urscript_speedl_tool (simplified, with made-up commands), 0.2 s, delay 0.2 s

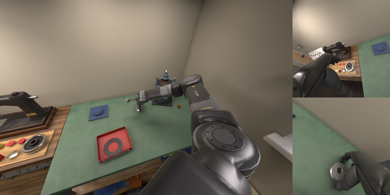R -53 626 602, 0 100 0, -20 0 98, 73, tips 15 4 125, 24 91 126, 6 92 125, -10 40 66, -22 39 59. L -476 229 196, 0 100 0, 69 0 -72, 96, tips 15 12 123, 21 -106 124, 4 -106 125, -13 -107 122, -28 -104 102. Base. Head -44 40. Camera 647, 0 65 76, 100 -1 0

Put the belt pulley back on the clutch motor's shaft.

right: speedl(in_tool([0.000, 0.002, 0.002, 0.00, 0.00, 0.00]), a=5)
right: rq_move(73)
right: set_thumb([0.000, 0.000, 0.000])
right: set_index([0.000, -0.010, 0.000])
right: set_middle([0.000, -0.015, 0.005])
right: set_ring([0.000, 0.000, 0.000])
right: set_little([0.000, 0.000, 0.000])
left: speedl(in_tool([0.000, 0.000, 0.000, 0.00, 0.00, 0.00]), a=5)
left: rq_move(0)
left: set_thumb([0.000, 0.000, 0.000])
left: set_index([0.000, 0.000, 0.000])
left: set_middle([0.000, 0.000, 0.000])
left: set_ring([0.000, 0.000, 0.000])
left: set_little([0.000, 0.000, 0.000])
set_base([0.000, 0.000, 0.00])
set_head([0.00, 0.00])
